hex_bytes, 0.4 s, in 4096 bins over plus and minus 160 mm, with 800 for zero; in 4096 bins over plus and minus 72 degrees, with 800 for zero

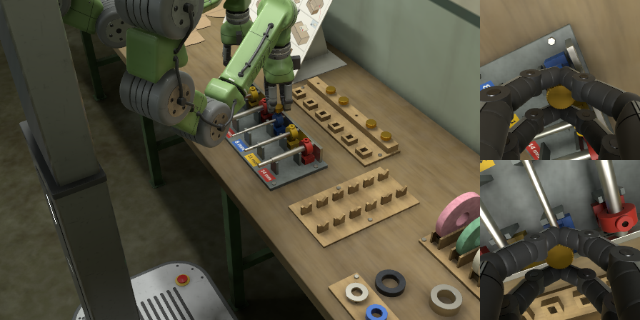R 53 912 1265, 0 100 0, -14 0 99, 0, tips 19 -5 146, 18 4 146, -18 5 146, -18 -5 146. L -39 912 1435, 0 100 0, 100 0 4, 0, tips 19 5 146, 18 -5 146, -18 -4 146, -18 5 146. Base. Camera 1001, -3 65 76, 100 4 0

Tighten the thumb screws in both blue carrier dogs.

8078098037FD800D80FFF8008008008008008008008008008008008008008008008097FAD8CFFF800800800800800800800800800800800800800800800
